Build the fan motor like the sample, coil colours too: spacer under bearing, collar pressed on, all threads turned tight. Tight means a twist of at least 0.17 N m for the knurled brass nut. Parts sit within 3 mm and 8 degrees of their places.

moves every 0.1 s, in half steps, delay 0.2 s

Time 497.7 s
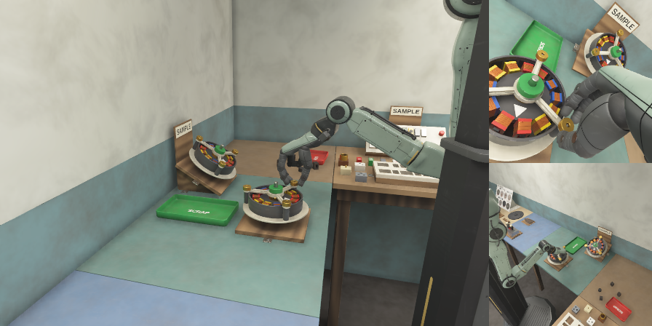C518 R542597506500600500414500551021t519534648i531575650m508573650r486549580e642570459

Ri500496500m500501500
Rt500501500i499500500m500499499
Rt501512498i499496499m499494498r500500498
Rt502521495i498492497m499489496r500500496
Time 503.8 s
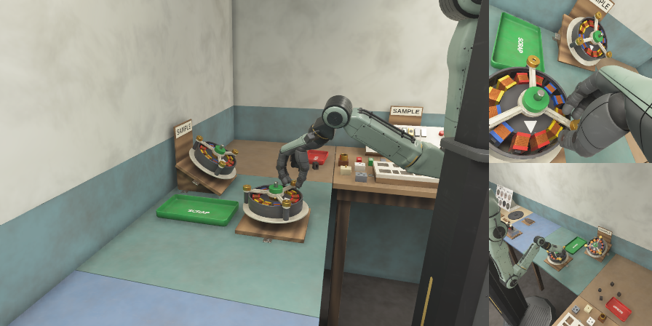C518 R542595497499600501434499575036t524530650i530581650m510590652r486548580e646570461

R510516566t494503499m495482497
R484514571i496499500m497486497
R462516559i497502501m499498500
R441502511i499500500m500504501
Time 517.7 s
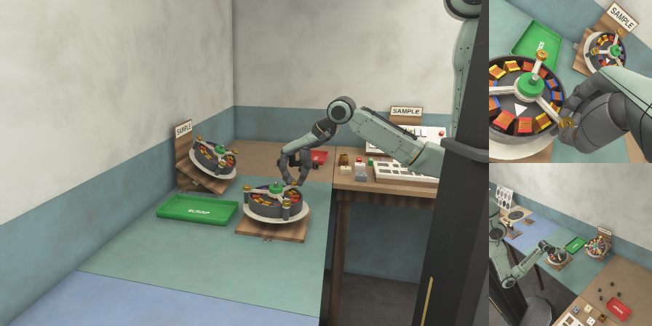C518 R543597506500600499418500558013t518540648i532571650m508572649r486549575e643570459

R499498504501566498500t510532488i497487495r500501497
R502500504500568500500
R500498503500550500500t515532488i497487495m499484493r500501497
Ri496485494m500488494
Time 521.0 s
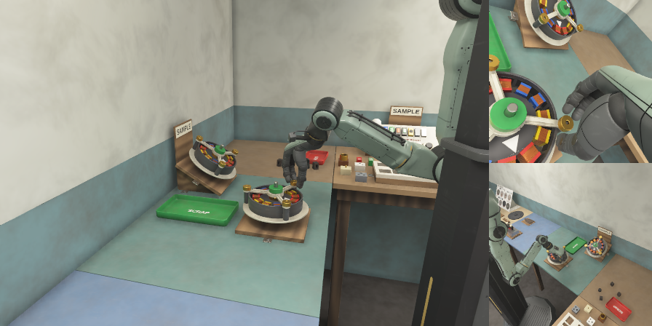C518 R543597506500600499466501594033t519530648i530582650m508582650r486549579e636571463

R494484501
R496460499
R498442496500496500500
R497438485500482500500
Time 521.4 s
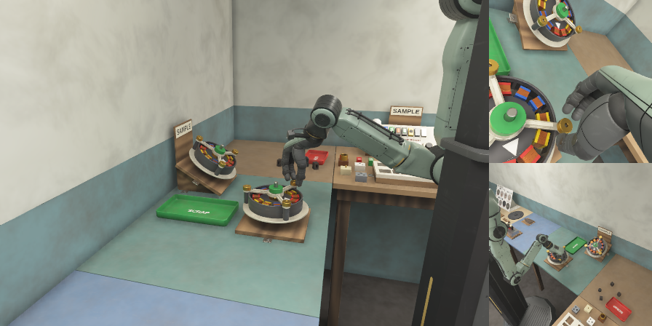C518 R542593506500600499467500594033t519530648i530582650m508582650r486548580e633571464

R494448475501470498500
R493470470501464498500
R493488470500464500500
R493496470499464502500
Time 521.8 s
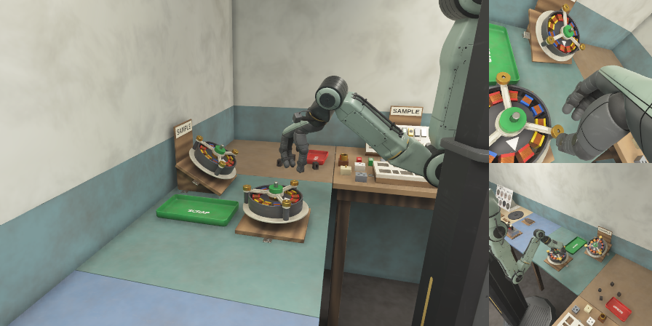C518 R541582501500600500449500586033t519530648i530582650m508582650r486548580e631571464

R492498471499462502500
R492500471498462499500
R492500468498464499500
R492498468499464502500
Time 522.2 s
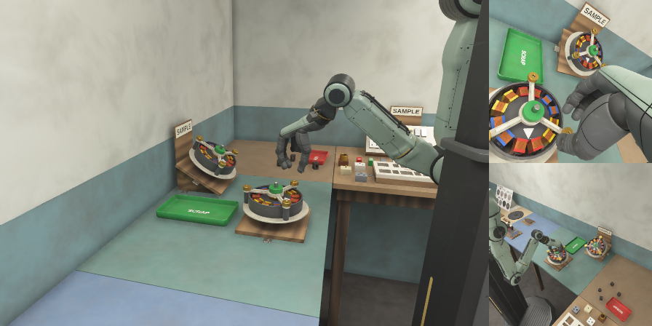C518 R539581494501600500427500568033t519530648i530582650m508582650r486548580e635571464

R492500468499462502500
R493500470499462502500
R493498470500464500500
R492498468500464500500
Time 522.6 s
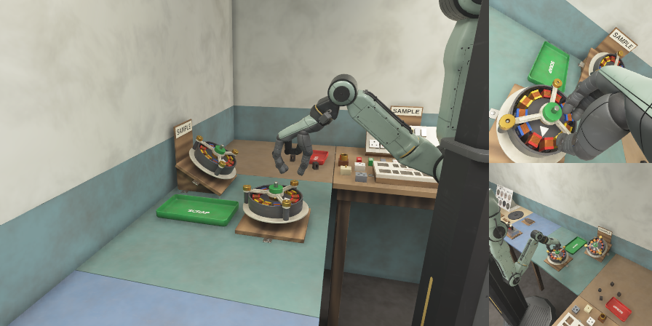C518 R537581487500600500410500544033t519530648i530582650m508582650r486548580e637571463

R490500470497464500500
R492500471497464500500
R493498470500462500500
R493500470500462500500
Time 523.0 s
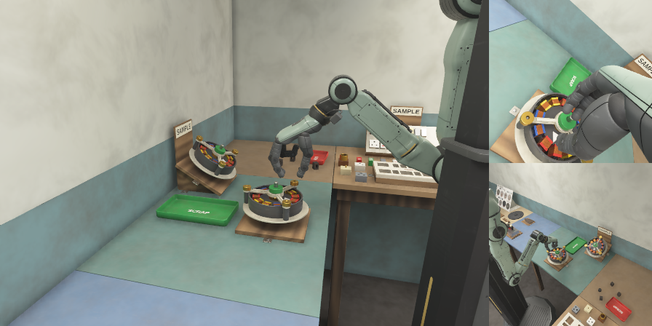C518 R535581481500600500402500517033t519530648i530582650m508582650r486548580e636571463

R492500468497464500500
R492502468497464500500
R492510471500464500500
R493526472500466500500
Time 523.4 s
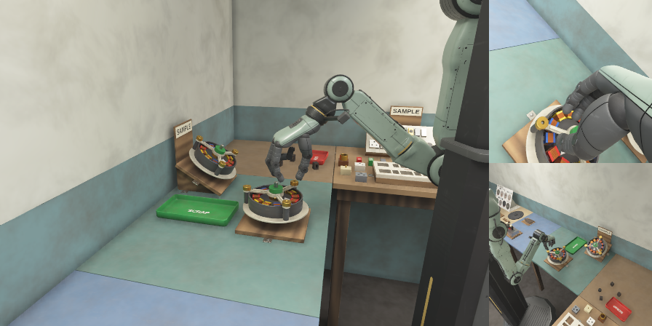C518 R534581473500600500401500488033t519530648i530582650m508582650r486548580e633571464

R494538475497472500500
R497546485497482500500
R499542494
R500524500
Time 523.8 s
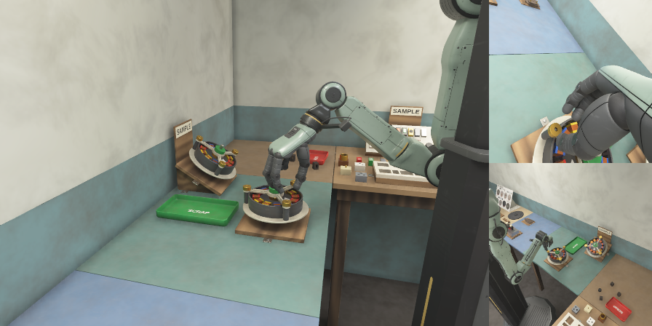C518 R532589468500600500405500468033t519530648i530582650m508582650r486548580e633571464

R500506500500500500500
hold
hold
hold
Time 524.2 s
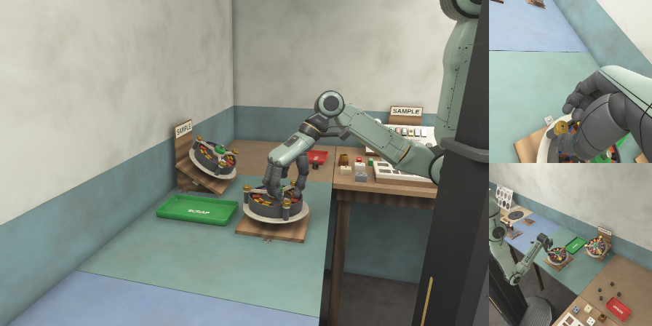C518 R532592468500600500406500467033t519530648i530582650m508582650r486548580e634571463

hold
R500498500
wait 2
R497510500m500499500
R497520500502500501500t501502500i500499500m500498500
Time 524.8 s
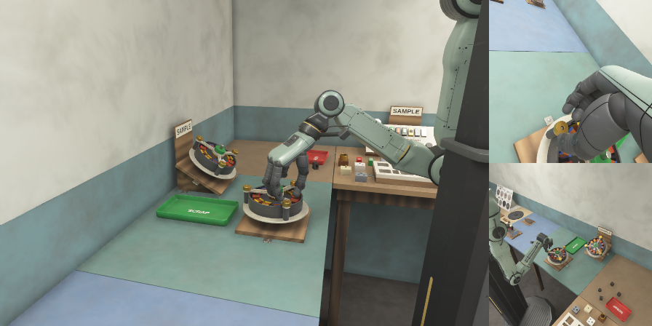C518 R532592468500600500405500467033t519530648i530582650m508582650r486548580e634571463

R500524500t502513498i500494499m500493498r500500498
R494520501t501501500i500499500m500499500r501500500
R464510508r500500501
R438502508t499495501m500503501r500500501
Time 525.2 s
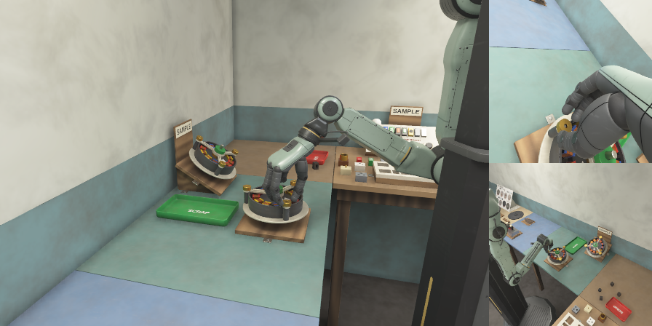C518 R531596468500600500406500467023t520535648i530578649m508577649r487548579e636571463

R464500475
R508500440t501510499
R546500452t509514499
R566498483t521519500
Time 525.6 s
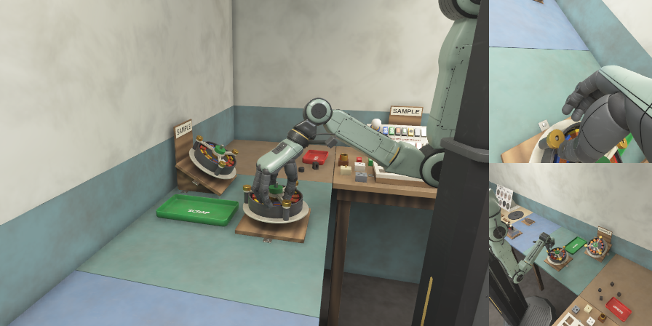C518 R526597465500600501406501467043t502518648i530580650m508580650r487548580e631571464

R566498505t515519499
R556502525t503503500
R518502559t498497501
R478502584t496495501m499493498
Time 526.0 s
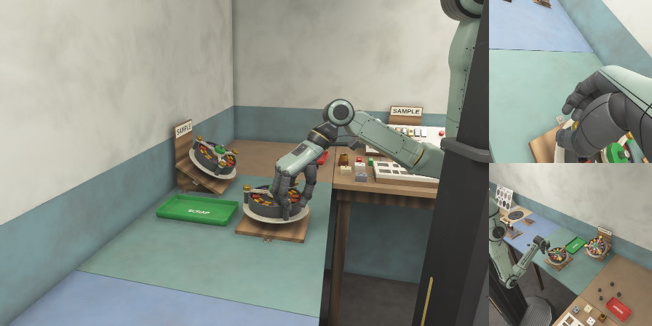C518 R539596464499600500406499467028t523537648i530581650m509587651r487548580e645570461

R450504562t497497500m496482496
R436502524m497478495
R435500493i496488499m499495499
R443498472i499497499m500501500
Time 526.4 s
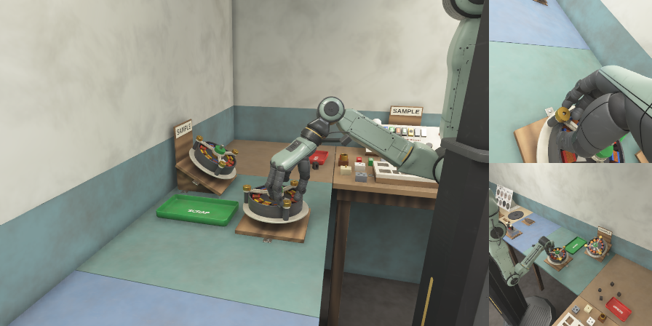C518 R531597474500600500406500466030t520532649i531583650m508579649r487548580e634571463

R479498441m501504501
R520502425i501501500
R549502452t509508500
R568504484t522509502
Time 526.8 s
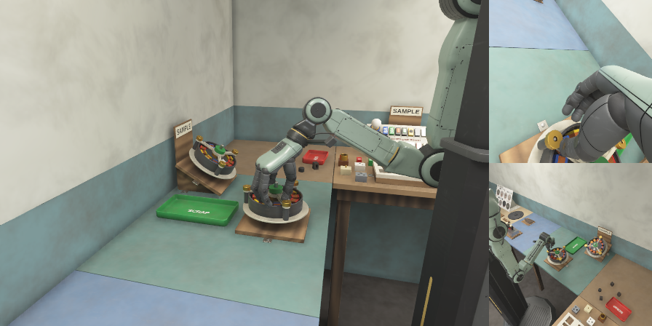C518 R525596465500600502406500467035t499526646i530580649m508580650r487548580e631571464

R573512503t524506502
R561510522t513501501
R521502559t501498500
R478502584t495497500m498492498
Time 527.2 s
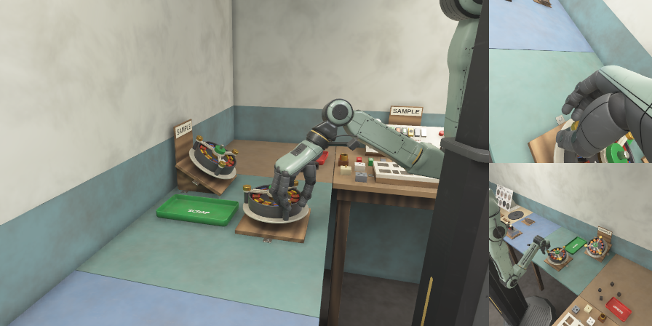C518 R539596464499600500406499467031t525534649i531580650m510588651r487548580e644570461

R449502567m495483496
R438502525t497499500m496478495
R434500495i495489498m499493498
R442498471i498497499m500501500
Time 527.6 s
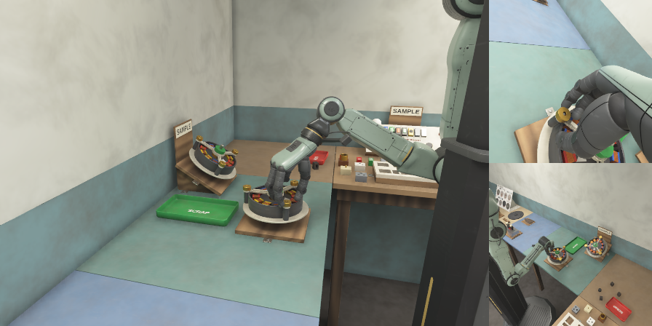C518 R531597474500600500406500466030t520532649i532583650m508578649r487548580e634571463

R481498440i499500500m501504501
R520500425i500501500
R549502452t510508500
R568504484t522509502
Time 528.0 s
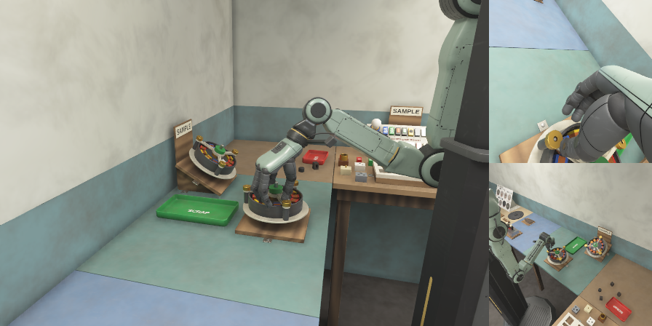C518 R525596465500600502406500467036t499525646i530580650m508580649r487548580e631571464

R574512506t523507501
R561510522t511501501
R519502557t500498500
R481502584t495497500
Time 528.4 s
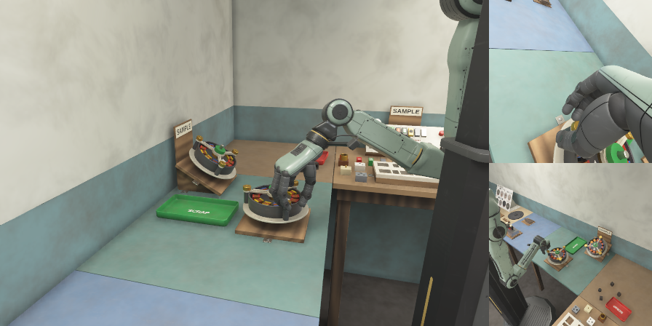C518 R539596464499600500406499467031t525535648i530580650m509589651r487548580e644570461

R454504560t495498500m496481496
R439502524i497495499m498478495
R435500496i496488499m499493499
R442498471i499497500m500502501
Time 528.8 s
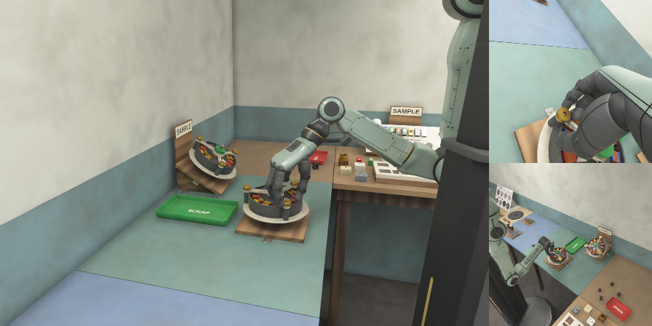C518 R531597474500600500406500466030t520532648i531583650m508578649r487548580e634571463

R478498440
R520500425i500501500
R549502452t510508500
R568504484t523509502m500501500
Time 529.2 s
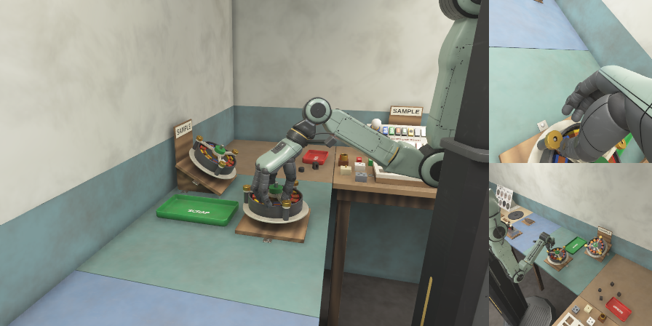C518 R525596465500600502405501467035t499525646i530580650m508580650r487548580e631571464

R575512504t524507502
R561510522t512502501
R519502557t500499500
R480502583t495497500m499491498
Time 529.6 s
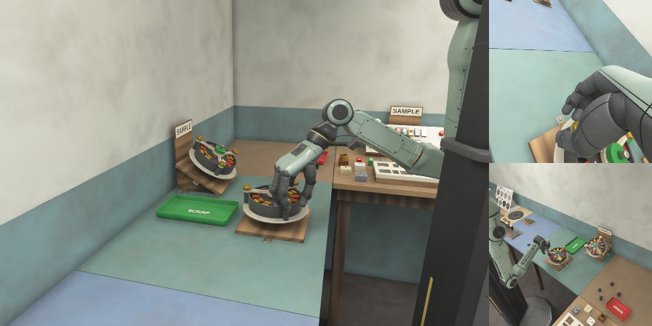C518 R538596464500600501406500467029t524535649i530580650m508585651r487548580e642570462

R459502550t495497500m497480496
R454500505503504500500t497498500i497495499m499479495
R475502481501490498500i496490498m500493498
R497500475500472500500m500502500
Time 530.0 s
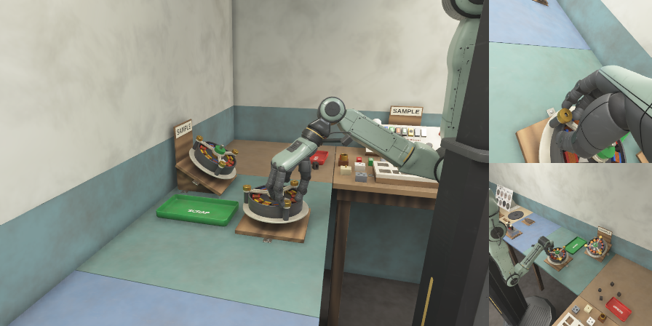C518 R532597471500600500406500466030t520532649i531583650m508578649r487548580e636571463

R503500480500448500500i500499500m500504501
R502500491500430500500i500501500m500504501
R496500502500420500500
R496498505500420500500i500501500
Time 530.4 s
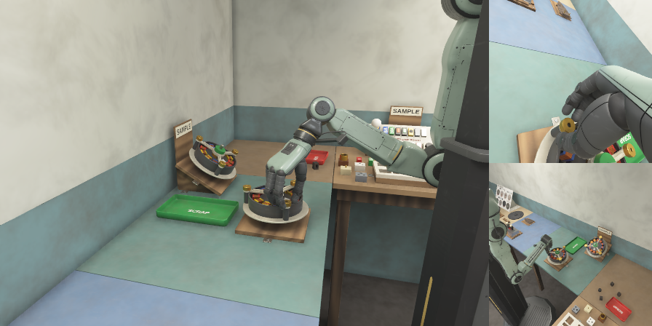C518 R532597468500600500424500435029t520531649i531580650m508580649r487548580e627571466

R499496502498448499500
R500498500498482499500
hold
hold
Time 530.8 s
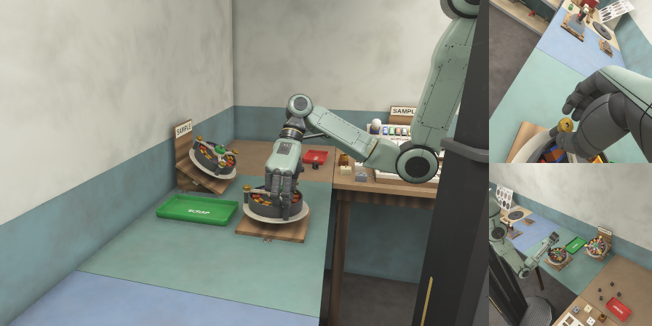C518 R531597468500600500455500411030t519532649i530581650m508581649r487548580e616570470

Rt500501500m500499500
Rt500505500i500497500m500496500
Ri500496500
Rt500505500m500496500
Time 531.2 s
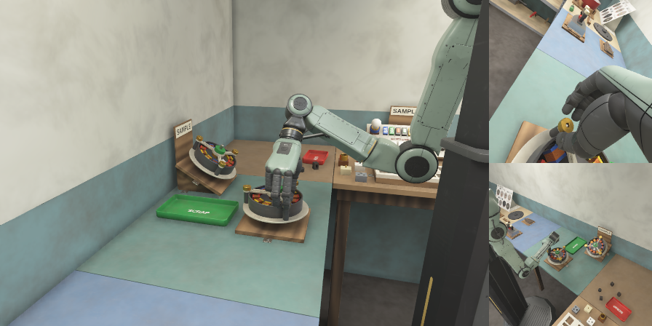C518 R532597468500600500455500411028t520533649i531580650m508579649r487548580e616570470

Rt500499500i500496501m500496501
Ri500496500m500496500
Ri500495500m500495500
Ri500494500m500495500
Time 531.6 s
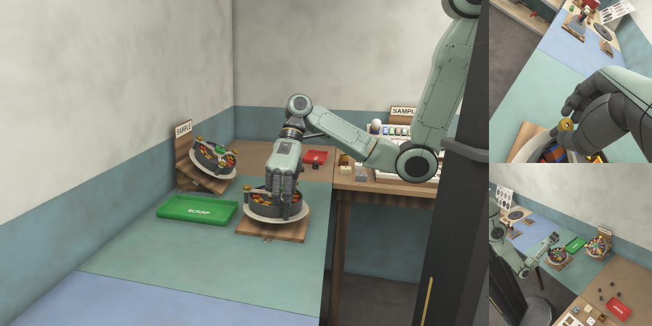C518 R532597468500600500455500411022t519533649i531575650m508574650r487548580e616570470

Rm500495500
Ri500494500m500500499
Rt501511498i499495498m500495498r500500499
Rt502523494i498491496m499490496r500500497
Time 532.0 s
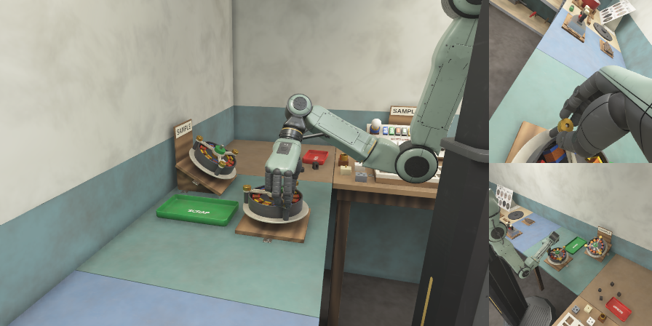C518 R532597468500600500455500411019t519532649i531570651m508571650r487548580e616570470

R502500501500504500500t503528491i498488494m499487494r500500496
R500500500500534500500t502521493i498490496m499490495
R501500498500570500500t502522493i498489496m500490495r500500497
R501498498500582500500t503524492i497488495m500490495r500500497
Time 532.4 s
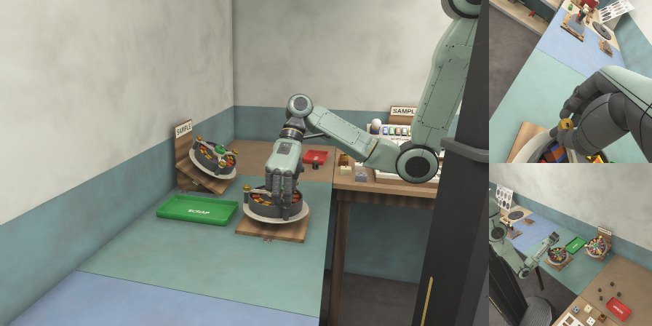C518 R532597468500600500445500416013t519536648i531569650m507568649r487548576e619570469

R501498498502580501500t506526491i497487495m500488494r500500497
R500498500500560503500t509527490m499485493r500501497
R499498502500528503500t513527491r500501497
Rt515527491i497490496m499483492r500501497
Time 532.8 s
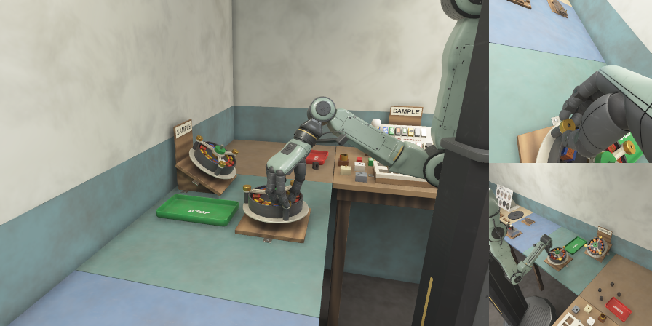C518 R532597468500600500410500457012t511538647i531566649m508571650r487549572e634571463

hold
R498498503500502500500t517527491r500501498
hold
Rt518528490r500501498
Rt510514496i498495498m499491496r500501500
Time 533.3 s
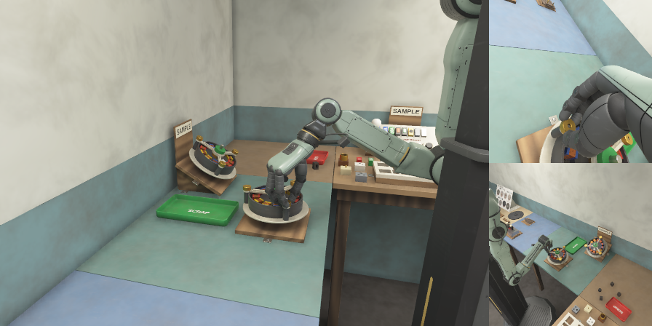C518 R532597468500600500408500460012t511538647i531566649m509571650r487551568e635571463

Rt499500500i500499500m500499500r500499501
Rt499500500i500501500m500501500
Rt500499500
Ri499501500
Rt501499500m500501500
Rt501496500i500504499m500505500r500500501
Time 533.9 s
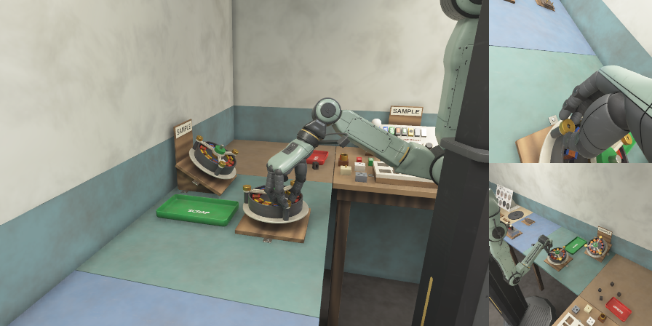C518 R532597468500600500408500461016t510535647i532569649m509573650r487550569e635571463

Rt506492500i500512499m500509499r500499505
Rt507494501i500514500m500507500r500499507
Rt506498501i499509501m499504500r500499507
Rt503502501i500502501r500500505
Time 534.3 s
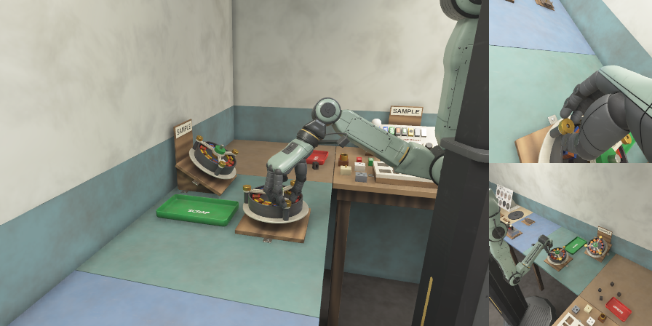C518 R532597468500600500408500461029t514530648i531577649m509580649r487549572e635571463

Rt502502500r500500503
Ri500499500r500500502
hold
R500498500
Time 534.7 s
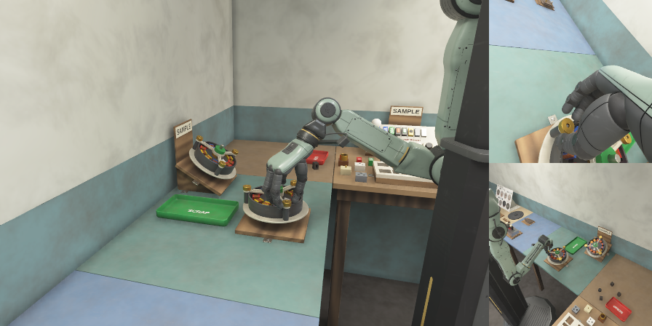C518 R532597468500600500408500461032t519530648i531582650m508582650r487548579e635571463

R500496500
R500496500
hold
hold
R500498500
